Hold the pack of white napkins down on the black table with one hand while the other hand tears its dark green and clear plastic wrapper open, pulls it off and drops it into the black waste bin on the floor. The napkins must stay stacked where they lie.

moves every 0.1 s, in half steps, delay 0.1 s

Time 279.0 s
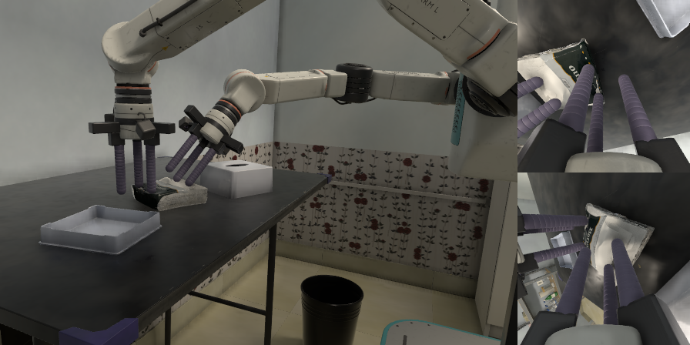C511 R458541437450573454468533589039e565483528 L442545424503600504427505432046e527442402

L488526481
L490526485
L497526494
L500510502
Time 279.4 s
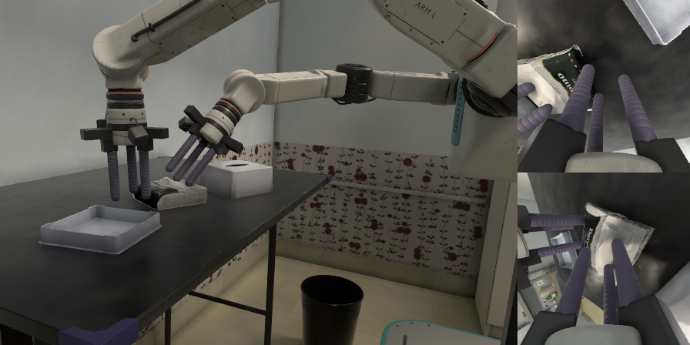C511 R458541437450574454468533589039e565482528 L440549421503600504427505432045e526445401

R502534500 L502506504
L500506502
L500504500
hold
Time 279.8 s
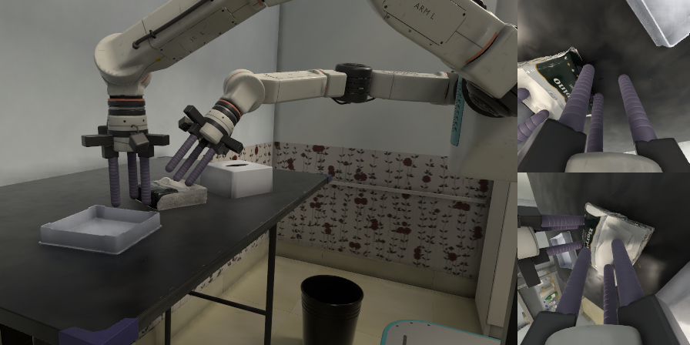C511 R458541437450574455468533589039e565482528 L441550421502600503427504432045e526445401

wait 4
L500504500
hold
hold
hold
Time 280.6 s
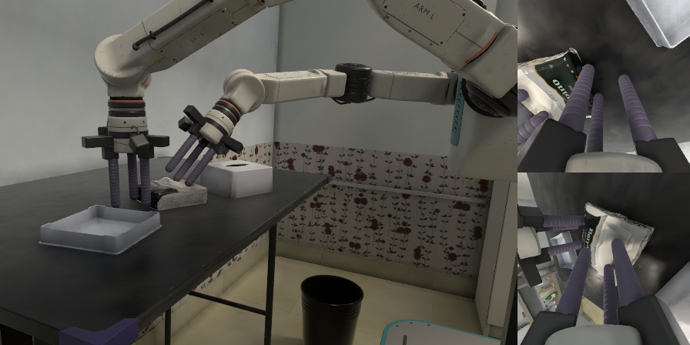C511 R458541437450574455468533589039e565482528 L441550421502600503427504432045e526445401

R502498500 L493498495
R500468504502500498490 L487488489500502500500
R493468513500500500490 L491452491500508500500
R492480525500500500490 L504416498498516502522
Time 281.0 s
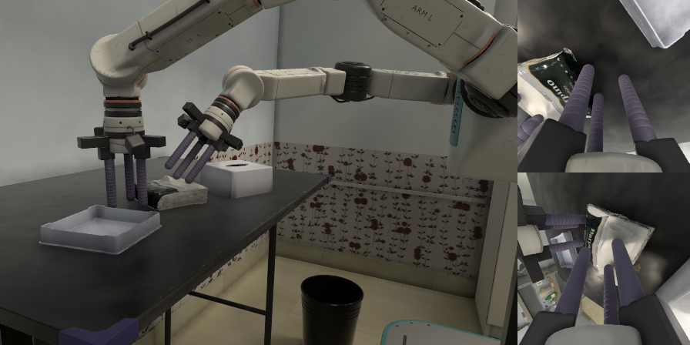C511 R457537438451575455469533589030e565480528 L438549420503600503426504433045e527444401

R493494531500500500489 L514430499498524504500
R491500529 L518472494498528502500
R492504517 L525496485498530500500e509488487
L532498481498532502500e516482480
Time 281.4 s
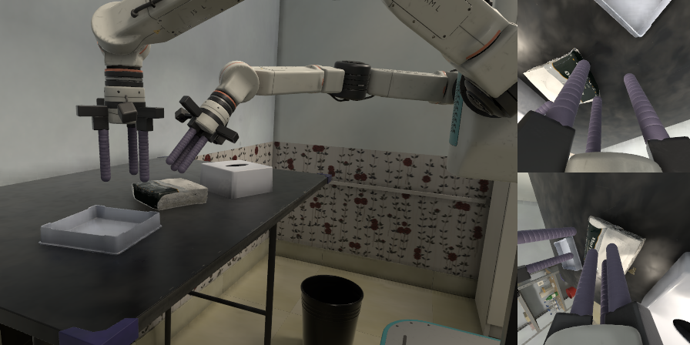C511 R454536444451575455469533589018e565481530 L441538419501600502414502448067e531437398

L540494480498532502500
R506496501 L544494479498532502500
L545496483498532502500
R504502504 L547502487498532502500
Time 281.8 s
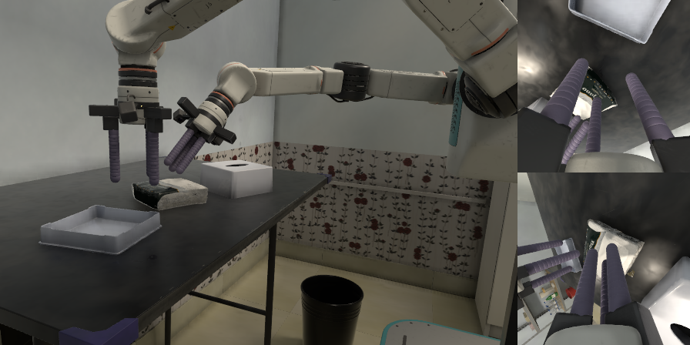C511 R454537444451575455469533589018e565481530 L449537414500600501404500471067e538432390

R504516502 L549504489498532500500
R502528500 L549506491498532500500
R502530500 L542508494498532502500
R504522502 L530514495498528502500
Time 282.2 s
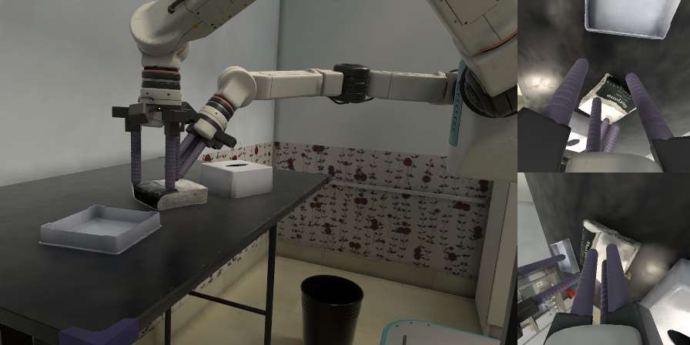C511 R454541444451575455469533589018e565483529 L459539412498600500400498495067e544428382

R504522504 L516526498500518500500
R502526502 L506540501
R502526500 L500546500
L498542500
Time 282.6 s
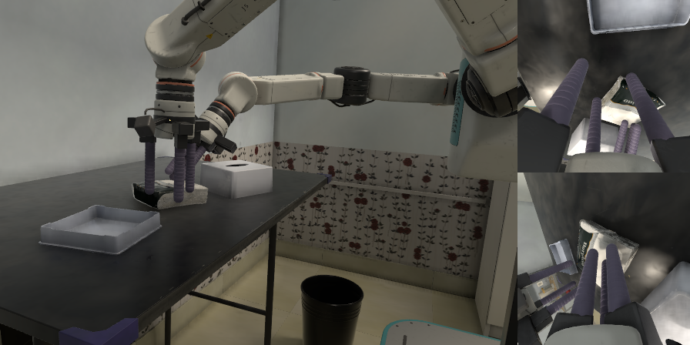C511 R454542444450574454469534589017e565484530 L462545411498600500400498507067e542432381

L498526500
hold
hold
hold
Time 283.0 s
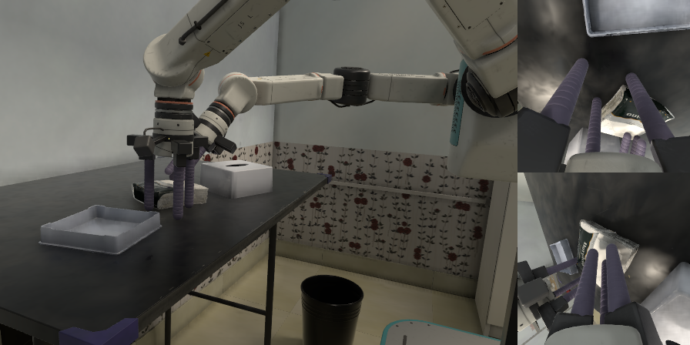C511 R454542444450574454469534589017e565485530 L462550411498600500400498506067e541433381

hold
hold
hold
L500498502
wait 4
L505500514e495494515
L511502527e494492521
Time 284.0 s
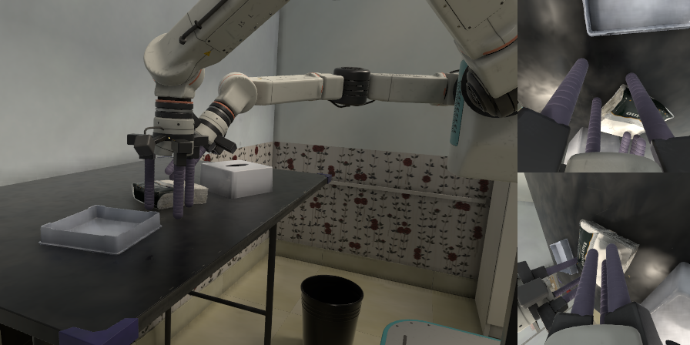C511 R454542444450574454469534589017e565484530 L462550412498600500400498506067e541433382

L515502529e496494517
L513502525e497498510
R504526498 L500500524e491502513
R503526494 L491500529e486508516
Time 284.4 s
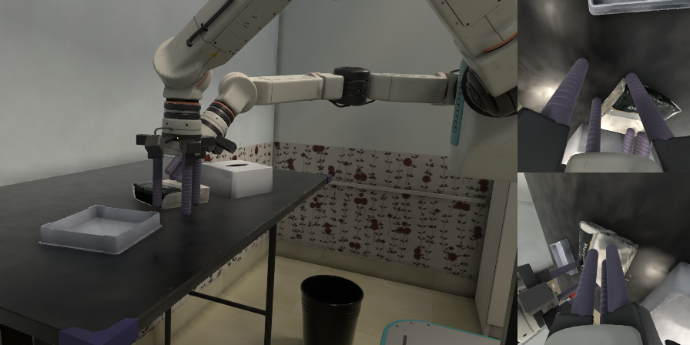C511 R454542444450574454469534589017e565484530 L464550416498600499400498505068e540431385

R505526491 L487500531
R505526489 L487500527502504500490
L488498521502506500490
R508526483500498498500 L488498517502510500490
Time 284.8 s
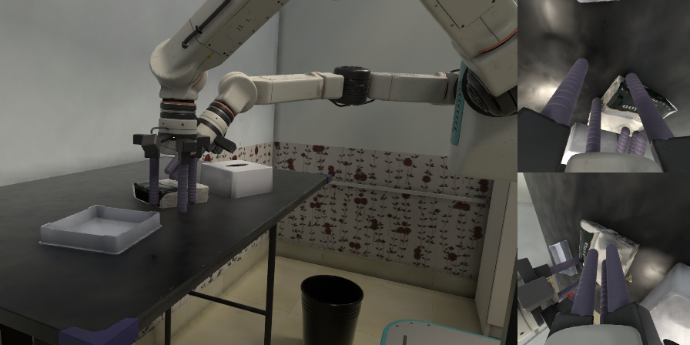C511 R454542445450574455469533589017e565484530 L461550419498600498400498506068e538433388

L487498515502512502500
L487498513502512502490
R508526483 L487498513502514502490
L489498513502516500490
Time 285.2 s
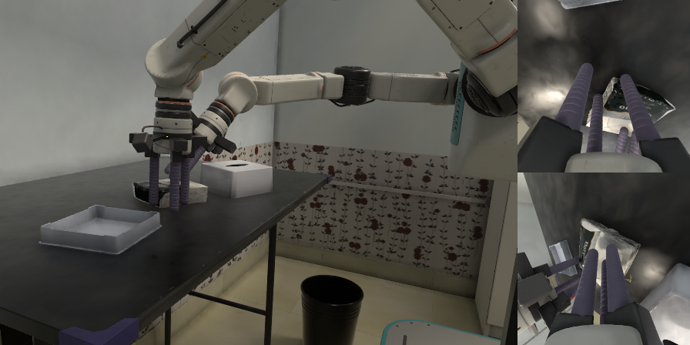C511 R453542445450574455469533589017e565484530 L459550419497600498401498515050e537434388

L489498513502518500490
L489498513502520502490
L491498513502522502490
L491498513502522500490
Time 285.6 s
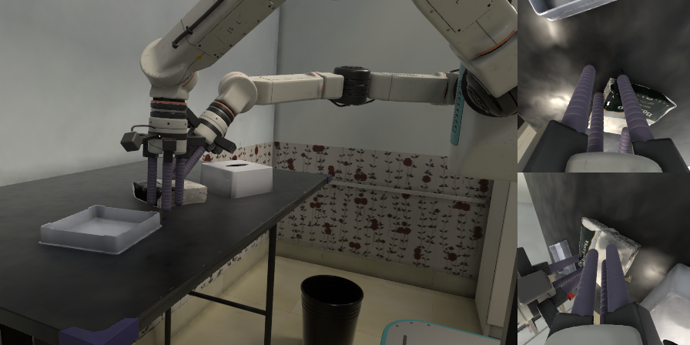C511 R454542445450574455469533589017e565484530 L456550419496600498404497528038e536435387

R509526485 L491500513502524500490
L493500513502526500490
L495498513502528502490
L495498513502530502490
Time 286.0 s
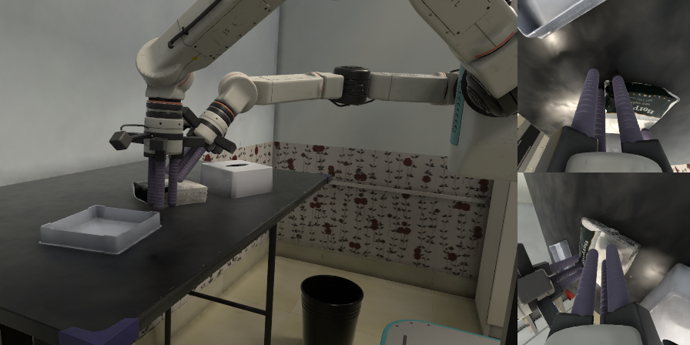C511 R454542445450574455469533589017e565484530 L455550418496600498411497545024e535437386

L495498513502530500490
L497498510502528500490
L501498512502522502490
L503498512502516502492
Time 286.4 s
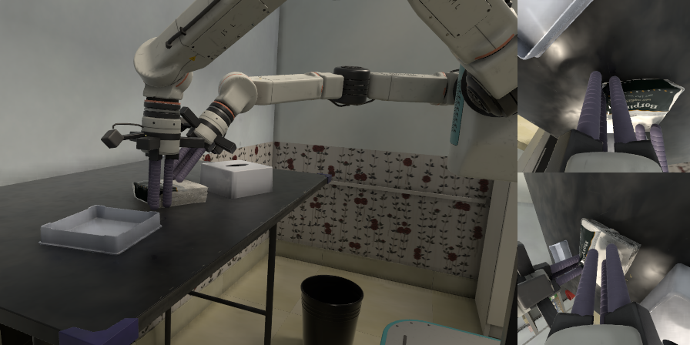C511 R454542445450574455469533589017e565484531 L454550418494600498421497561014e535438385

L503500512502510500493
L503500512502504500493
L503498514502502500495
L503498514504502500495
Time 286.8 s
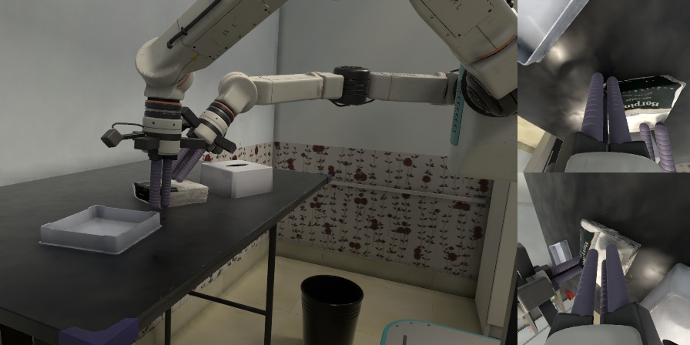C511 R454542445450574455469533589017e565484531 L454550418494600498423496564009e536438384

L503500512504502500495
L503500512
L503498514502500498500
hold
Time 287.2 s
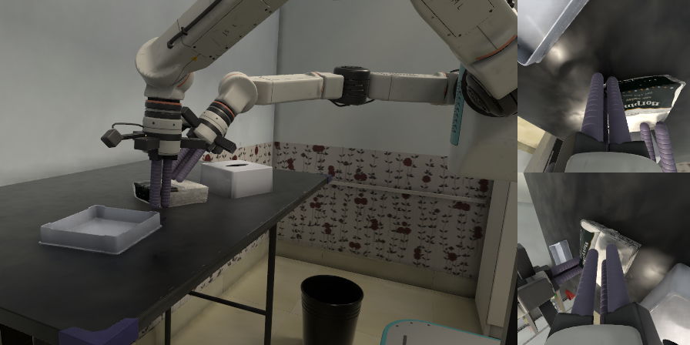C511 R454542445450574455469533589017e565484531 L454550418494600499423496564009e536438384

hold
hold
hold
hold
hold
L503500512
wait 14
R507520485 L503500508
R507516485 L502500502
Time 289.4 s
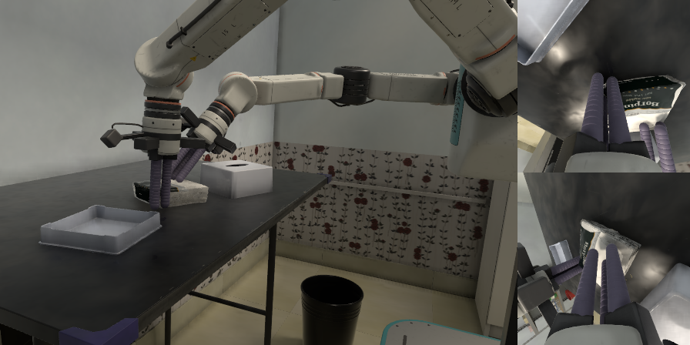C511 R454541445450574455469533589017e565484530 L454550418495600499423497564009e536438384

R505512487 L502498498
R505508491 L504498496
R507504493 L503498492
R506502495 L503498490
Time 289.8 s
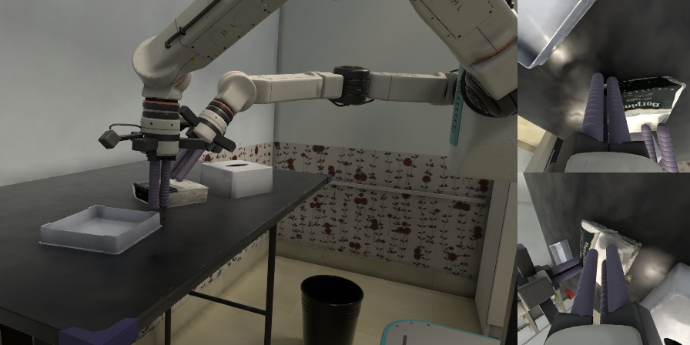C511 R454541445451574455469533589017e565484530 L454551416495600500423496564009e536439382

L501498490
R506502497 L501498490
L497498490
L495498490
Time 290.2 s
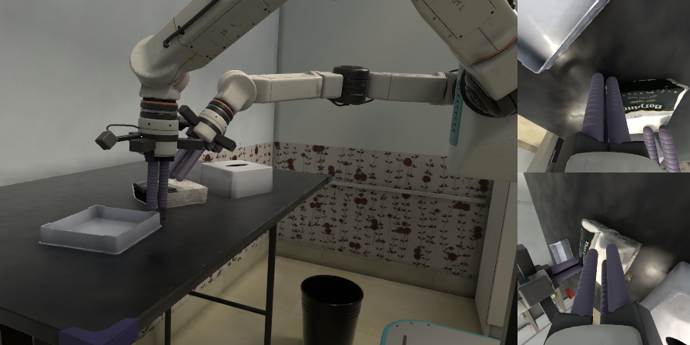C511 R454541444451574455469533589018e565483530 L453550414495600500423496564009e537439381

L495498490500500500490
L495498492
L495498494
hold
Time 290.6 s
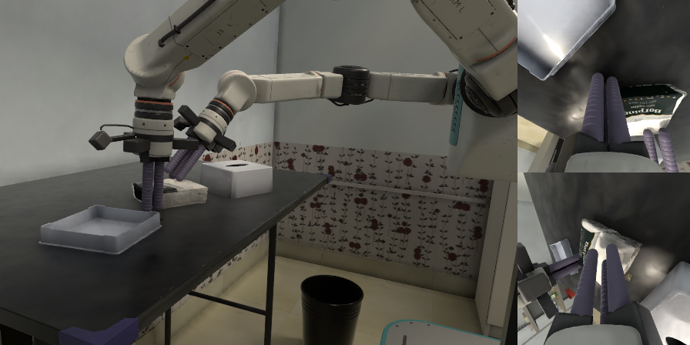C511 R454541444451574455469533589018e565483530 L451550412495600500423496564009e536440380

hold
R504498502
hold
hold
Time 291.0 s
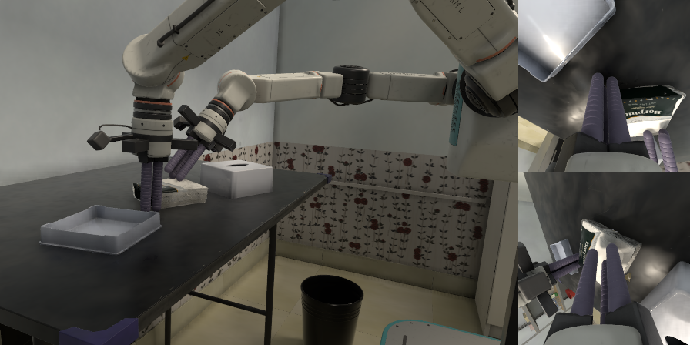C511 R454541444451574455469533589018e565483530 L451551412495600500423496564009e536440380

hold
hold
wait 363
R502486502500500500494 L520492498500486500512
R500476504 L540488494500472498536
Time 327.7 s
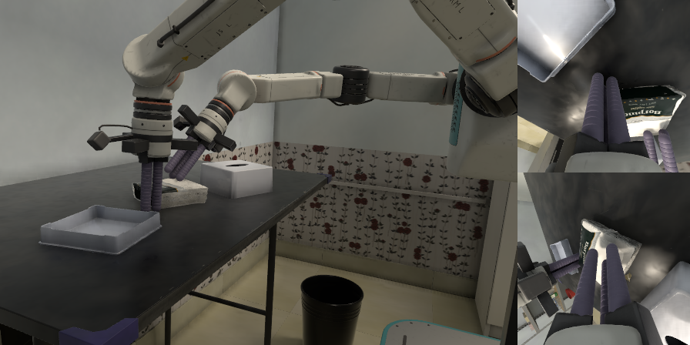C511 R454540444451575455469534589018e565483530 L453550412495600500421496561008e537439380

R501478508500502500500 L544486496500468498500
R499488512502504500500 L542488500500468498500
R494496521502504498500 L538492502500468498500
R493498527502504498500 L536496502500468498500
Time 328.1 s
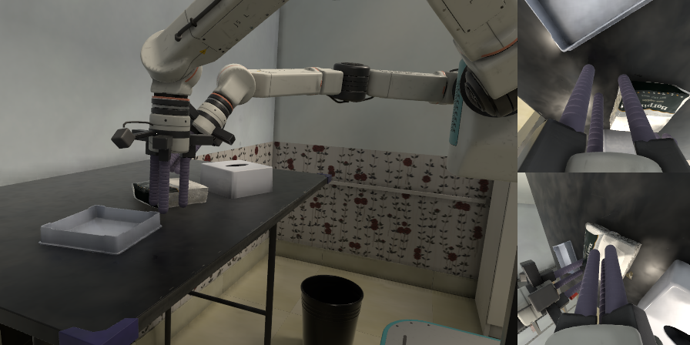C511 R452538447451575456471533590012e565481530 L462548411496600499408497540044e542434378

R491500531502506498500 L535496506500468498500
R489500533502506498500 L533496509500468498500
R491500531504506498503 L529496511500468498500
R493502529504506498500 L526496513500468498500
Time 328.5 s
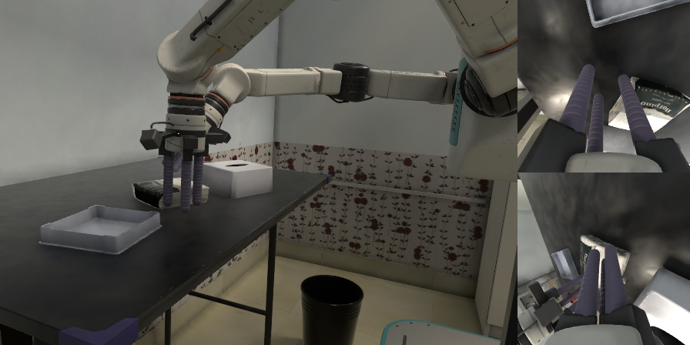C511 R450538453451577459475532591012e565481531 L468548413498600498402498519044e544431378

R494504521 L524498520500468498500e496488522
R496508517500502498500 L525502526500468496500e493490527
R497516510500502500500 L525504528500468498500e492494525
R498522504 L523504528500470498500e492496521
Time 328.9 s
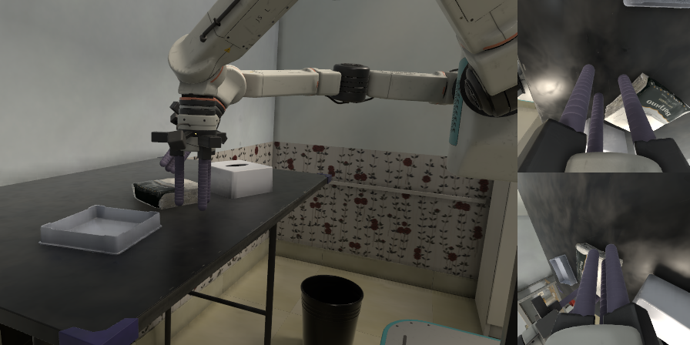C511 R448541457451578461478532592015e565483530 L473549418500600498400500491044e545427383

R502524502 L513500527500474498500e488498521
R504522502 L506500523502478498500e486502522
R504514502 L502500516502488500500e489504513
R504502502 L503498506500496500500e492506505
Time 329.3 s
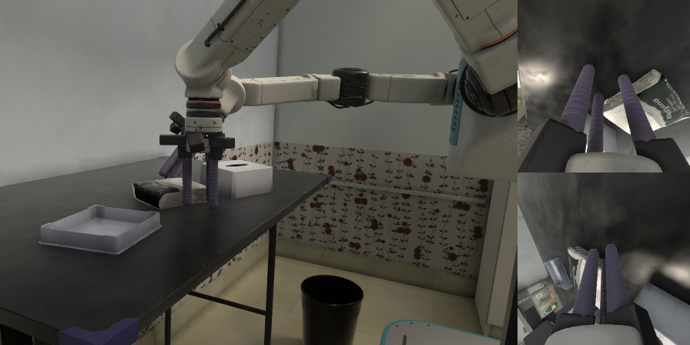C511 R447546457450578462478531592015e565485530 L474550423502600499403501475044e544426387

hold
hold
hold
hold
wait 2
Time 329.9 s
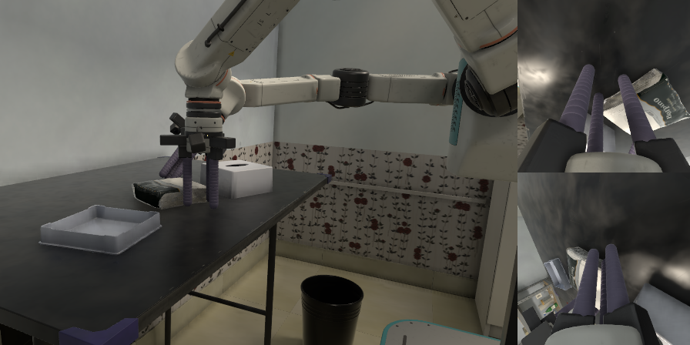C511 R447546457450578462478531592015e565485530 L475550423502600498403501475044e543426386

R506496501 L504496500
hold
hold
hold
R506496497 L497496508511498493500
